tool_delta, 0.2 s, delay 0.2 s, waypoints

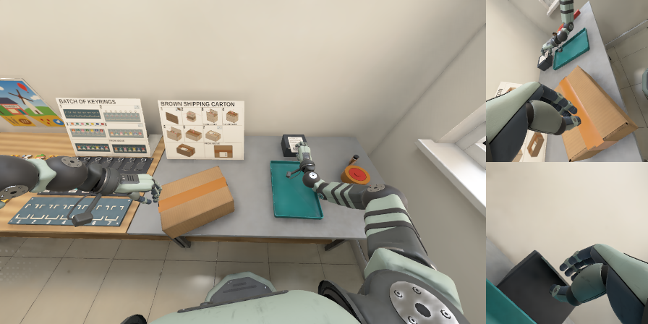R 280 598 587, 1 58 81, 1 -81 58, 26, tips 13 20 104, 17 58 106, 3 59 105, -11 59 103. L -271 439 224, -3 100 -2, -86 -4 -52, 3, tips 13 -32 105, 17 -48 106, 3 -48 105, -11 -48 102. Base. Head -8 50. Camera 673, 0 76 64, 100 0 0

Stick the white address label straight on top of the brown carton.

R500500500500500500499t500501500i500497499m500499500r500498500 L501499499501500499501t500500500i500499500m500500500r500500500 B500500500
